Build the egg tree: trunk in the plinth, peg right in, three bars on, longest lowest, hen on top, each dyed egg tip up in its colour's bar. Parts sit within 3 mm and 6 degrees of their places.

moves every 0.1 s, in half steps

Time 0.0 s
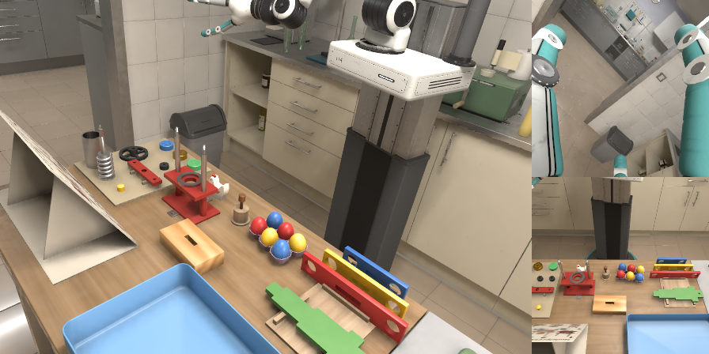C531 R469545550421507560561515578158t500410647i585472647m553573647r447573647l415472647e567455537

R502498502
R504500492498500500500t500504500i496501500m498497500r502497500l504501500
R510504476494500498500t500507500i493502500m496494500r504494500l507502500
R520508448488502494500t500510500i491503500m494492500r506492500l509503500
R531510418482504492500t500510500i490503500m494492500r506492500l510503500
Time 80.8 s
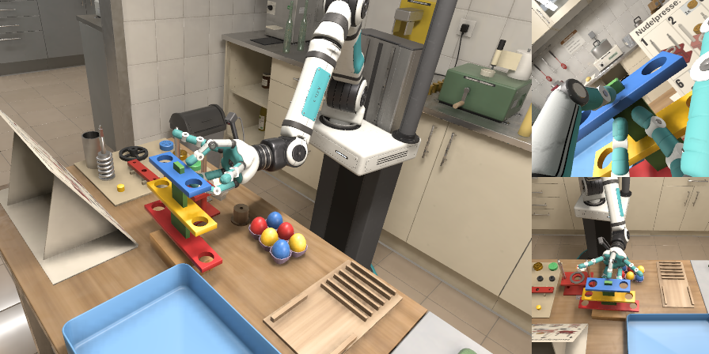C531 R473609426416497445499600497027t500479647i610464632m512517647r487517647l388463630e555533521

R550500536504508486500i503499498
R560502539502512476500t500497500m502503500r498502500
R564506541500516468500t500493500i502500498m504506500r496505500
R560512541494518460500i502500498
R550514540486518458500
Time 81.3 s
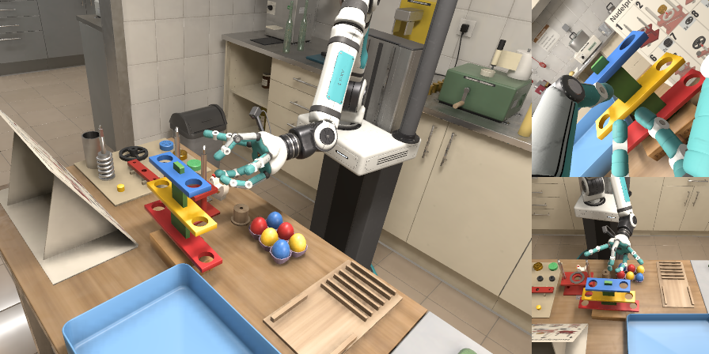C531 R488611436412517455522598495036t500473647i612464630m515521646r484521647l387463629e565526531

R544514540480520456500
R540516542474522454500
R540518542470526452500
R538520544468530452500
R538520542466532452500
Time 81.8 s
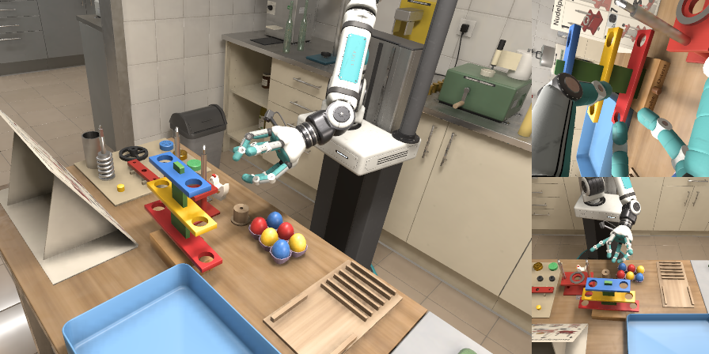C531 R499617447417543466554576463040t500472647i613464629m517523647r483522647l387463629e571521542

R534520542466534452500
R532522542466538454500
R530522542468540456500
R530522542470540458500
R530522540470542458500
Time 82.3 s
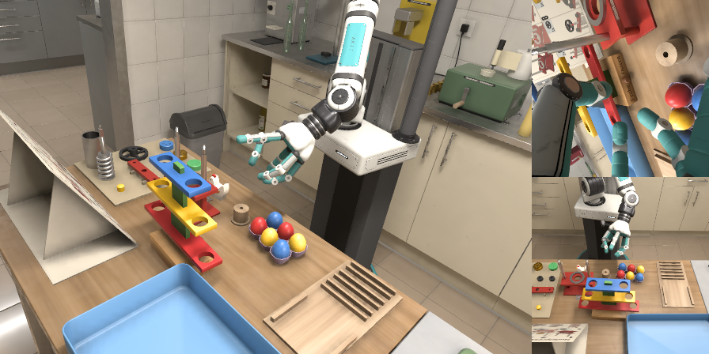C531 R508623457427564474558537428040t500472647i613464629m517523647r483522647l387463629e573519551

R530522540470544460500
R528522540472546460500
R528522540474548462500
R526522540476550462500
R526522538478552464500
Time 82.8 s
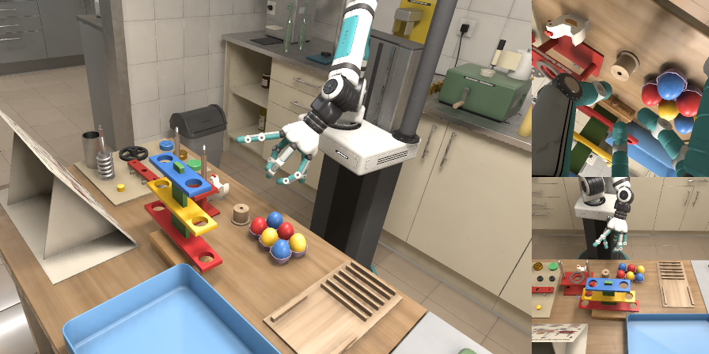C531 R517631468446583483522494403040t500472647i613464629m517523647r483522647l387463629e574518557

R526522538478552466500
R526524538480554466500
R524522538482556466500
R524520536486554466500
R524520534488554468500
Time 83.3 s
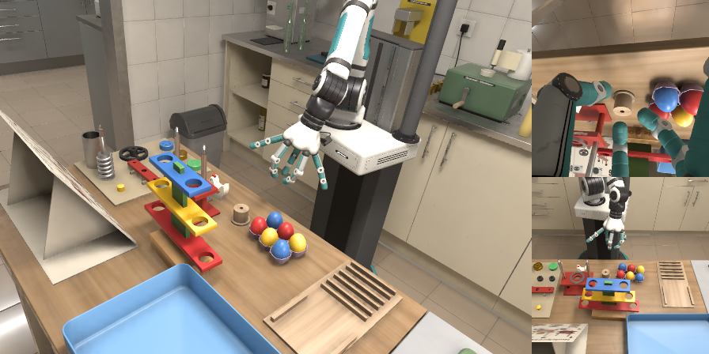C531 R525637478467594489468477408040t500472647i613464629m517523647r483522647l387463629e575518561

R520516528490546474500
R512510522494534482500
R506506514496520490500
R502502506
hold
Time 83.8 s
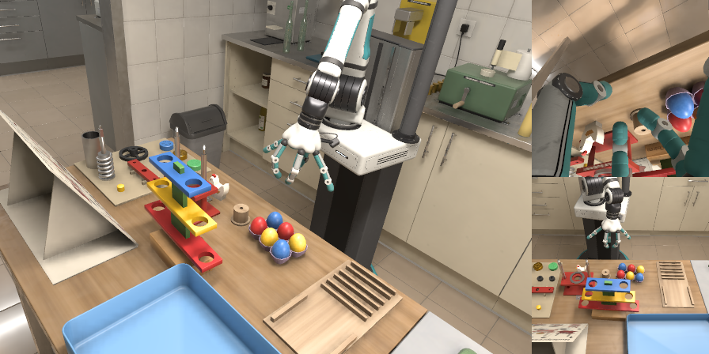C531 R529641482478597490441479422040t500472647i613464629m517523647r483522647l387463629e575518562

hold
hold
hold
R498500502
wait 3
R500496502
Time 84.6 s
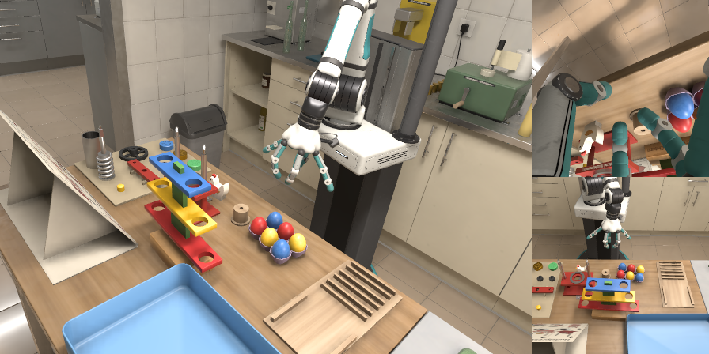C531 R529641482478597491441479422040t500472647i613464629m517523647r483522647l387463629e575518562

R500486502e498488498
R500472502e498472496
R500460502e498460496
R500452502e500456500
R500442502e502456506
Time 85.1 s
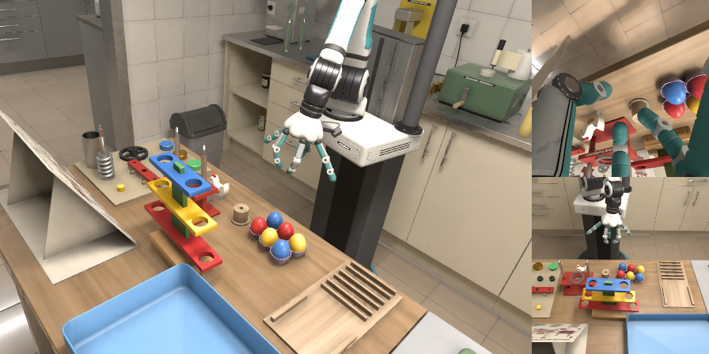C531 R529631482478597491441479422040t500472647i613464629m517523647r483522647l387463629e575510562

R500446502e502456504
R500452502e500456500
R500456502e498456496
R498454502e498456498
R498456502e498456496
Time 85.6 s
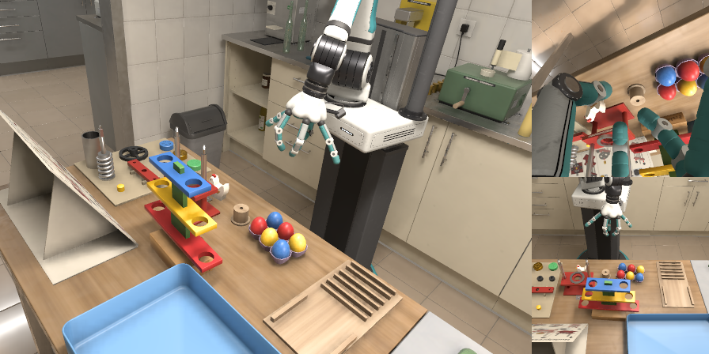C531 R529618482478597491441479422040t500472647i613464629m517523647r483522647l387463629e576498563

R500456502e498456496
R500456502e498456498
R500456502e500458498
R500458502e500458498
R500464502e498458494
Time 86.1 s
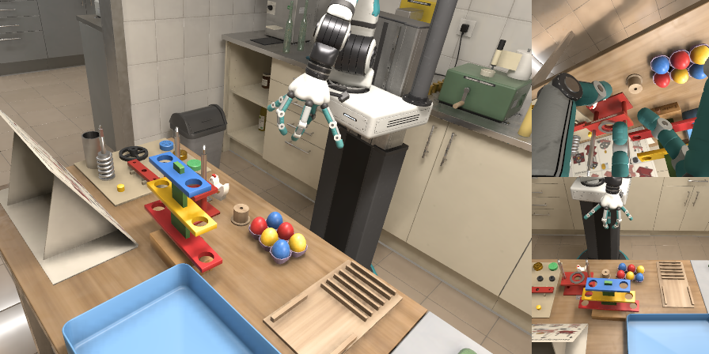C531 R529607482478597491441479422040t500472647i613464629m517523647r483522647l387463629e576486563

R498478504e496468490
hold
R500498502
hold
hold
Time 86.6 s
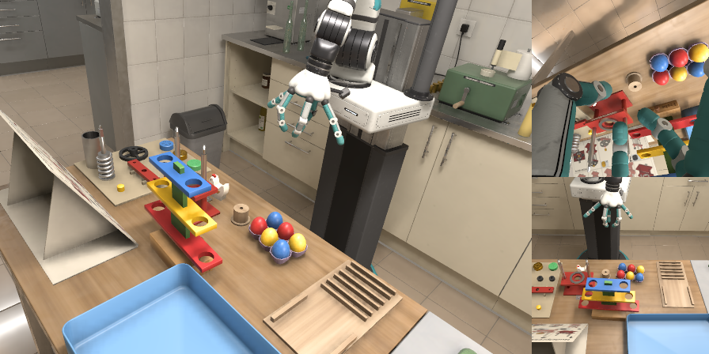C531 R529605482478597491441479422040t500472647i613464629m517523647r483522647l387463629e575482562

hold
B501499500
B508494500
B519485500
R492498504500500498500 B531476500
B540469500
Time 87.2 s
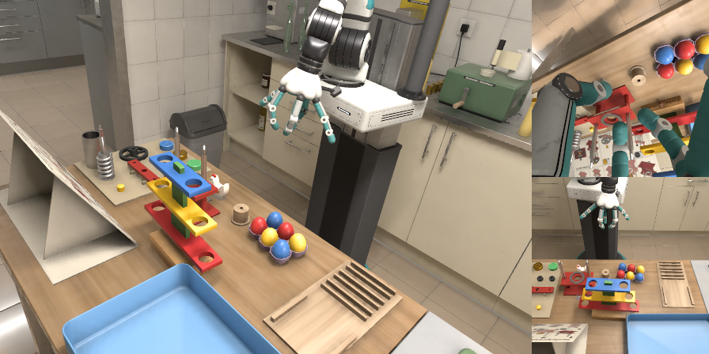C531 R523605483477597491441479422040t500472647i613464629m517523647r483522647l387463629e566482563

B545465501
B547464501
B545465500
B540469500
B532475500
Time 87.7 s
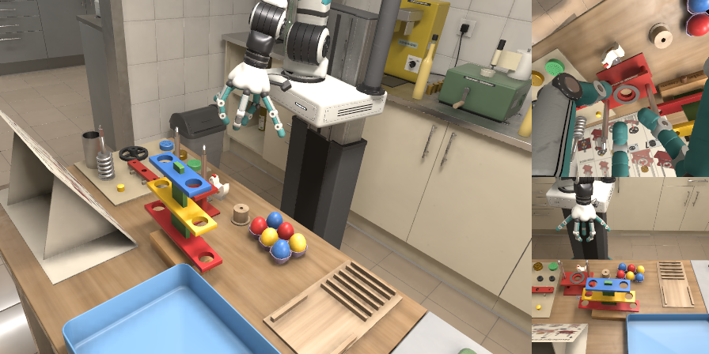C531 R489605485478597491441479422040t500472647i613464629m517523647r483522647l387463629e536482565

B522484500
R506498502 B510493500
hold
hold
hold
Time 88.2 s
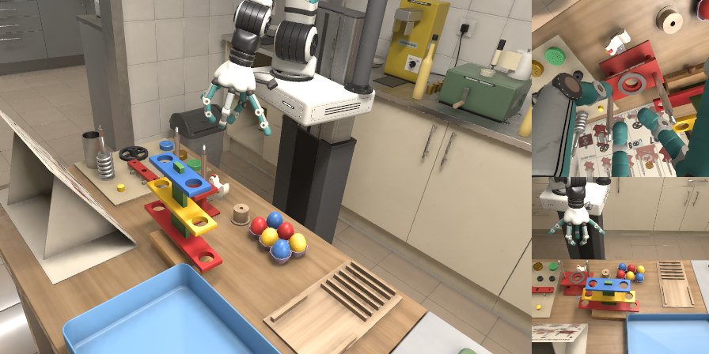C531 R483605485478597491441479422040t500472647i613464629m517523647r483522647l387463629e529482565

hold
hold
hold
hold
R500512502500500498500
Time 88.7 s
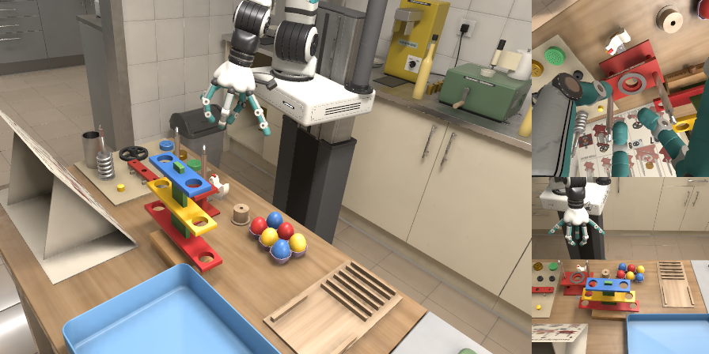C531 R482605485478597491441479422040t500472647i613464629m517523647r483522647l387463629e529482565

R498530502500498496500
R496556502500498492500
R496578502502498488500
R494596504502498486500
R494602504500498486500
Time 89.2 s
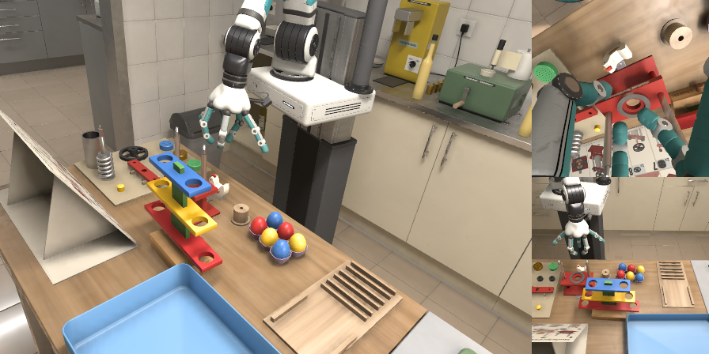C531 R482622485487599492441485421040t500472647i613464629m517523647r483522647l387463629e521484551

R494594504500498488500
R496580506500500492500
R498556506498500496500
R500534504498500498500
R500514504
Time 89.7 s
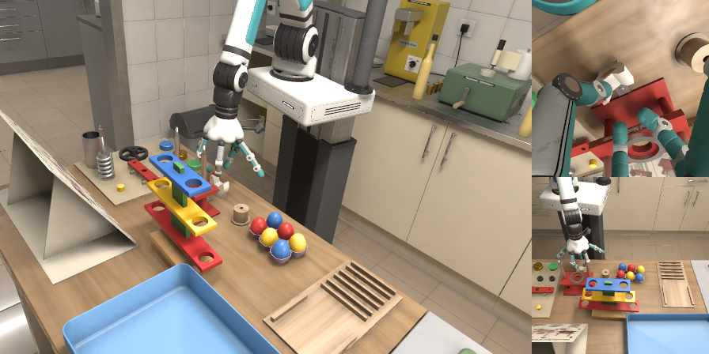C531 R481641486494599492441489420040t500472647i613464629m517523647r483522647l387463629e511491535

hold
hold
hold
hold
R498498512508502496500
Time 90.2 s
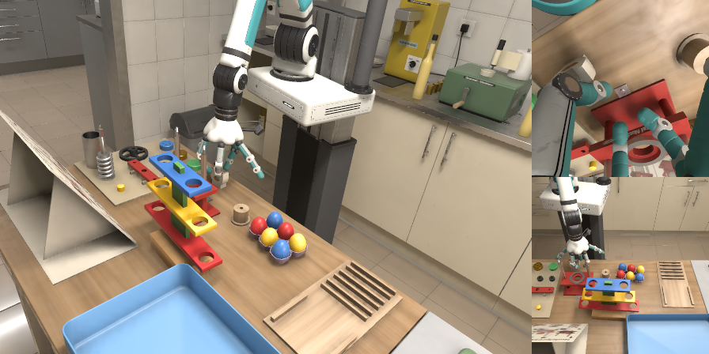C531 R481642486494599491441489420040t500472647i613464629m517523647r483522647l387463629e511491535

R496498524518506492500
R492498540530512490500
R490498552538514488500
R490500548534514490500
R492502536526510492500
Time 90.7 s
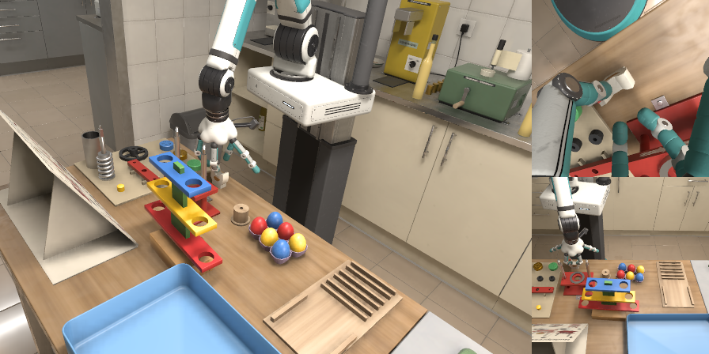C531 R479642496503599517433515427040t500472647i613464629m517523647r483522647l387463629e507494532

R496502522514506496500
hold
R502498504
hold
hold
hold
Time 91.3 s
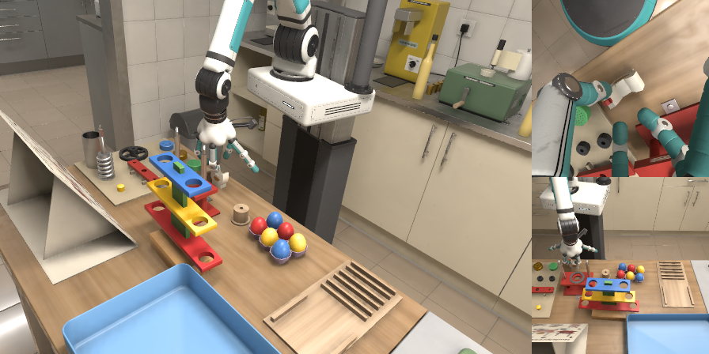C531 R479642499506597523432521430040t500472647i613464629m517523647r483522647l387463629e505495530

R500506502
R502514504
R502526506
R502536508
R500540506
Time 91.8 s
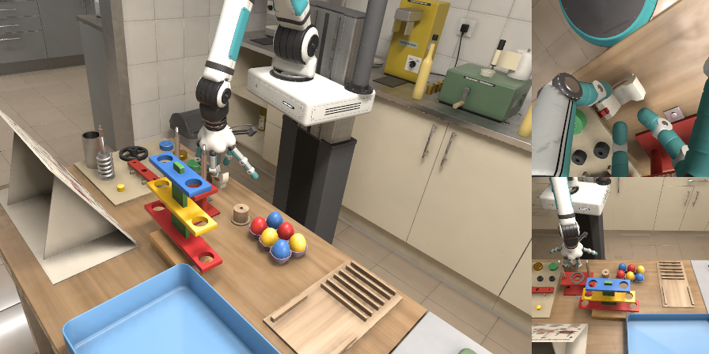C531 R479649500506597523432521430040t500472647i613464629m517523647r483522647l387463629e503498527

R502540506
R502534508
R502526506
R500516506
R500510504t500502500m499499500r502498499
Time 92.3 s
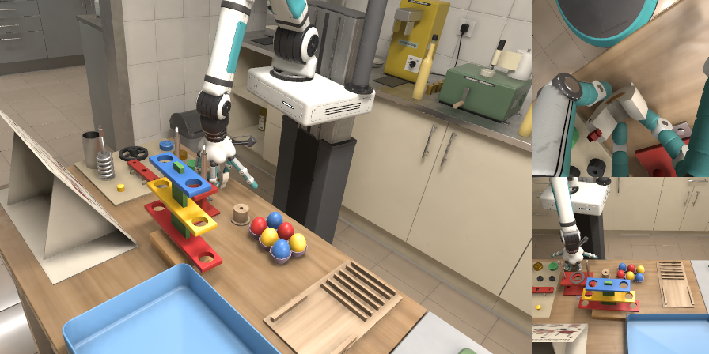C531 R480657500506597523432521430040t500472647i613464629m517523647r483522647l387463629e499503521

Rt500506500m497496500r504495499
Rt500509500m495493500r506492500
Rt500511500m493491500r507491500
Rt500506500r505494500
Rt500504498i499500501m498497498r502498498l501500501
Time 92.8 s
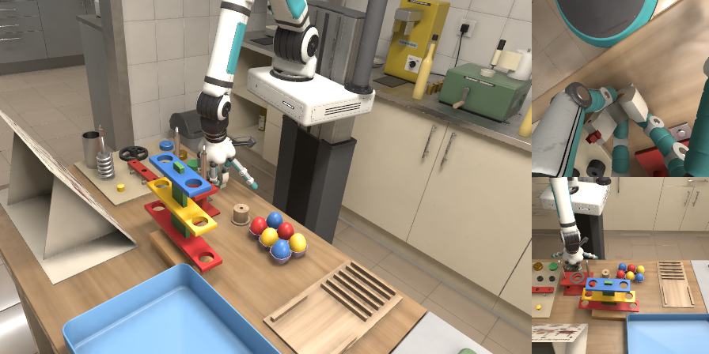C531 R480657500506597523432520430023t500480648i613464629m511516648r489516648l387463629e499503521

Rt500507495i496501504m498496496r502495496l503501503
Rt500510493i494502505m497494495r503493495l506502505
Ri494502505l507503506
Rt500510495i494502505m497493497r503492496l506502505
Rt500509496i494502505m498493497l506502505
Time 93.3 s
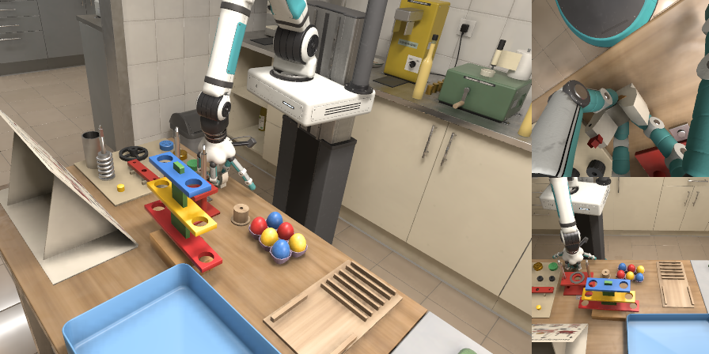C531 R480657500506597523432521430021t500482646i606466635m510516646r490515646l395466636e499503521

Ri494502505l506502505
Ri494502504l506502504
R500492502i494502504l503501502
R500484502i494502504r502491496
R502472500i494502504m499492497l503501502
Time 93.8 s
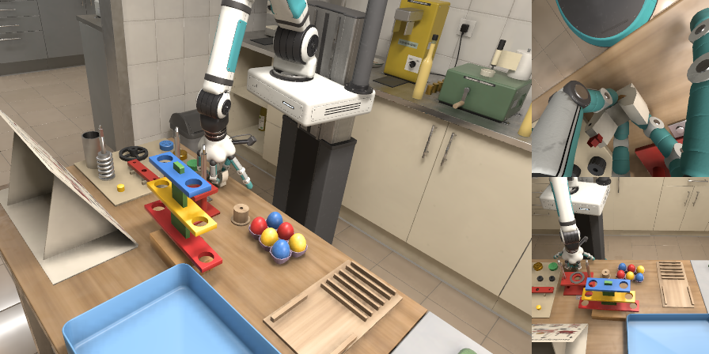C531 R479656500506597523432520430021t500482646i598468641m510516646r490515646l401468640e499502522

R504456494498500502500
R508436478496500508500
R512422464494502512500
R514412448490504514500
R513406440488504514500
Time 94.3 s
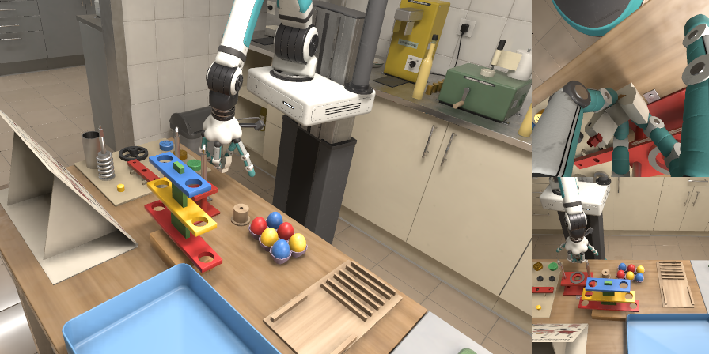C531 R481638492498598518429511430021t500481646i594470644m511515646r490515646l404469642e510493532

R513406436488504514500
R513410436488506516500
R511416436486508514500i500500499r501491496
R507422436486508514500
R501428434486508512500
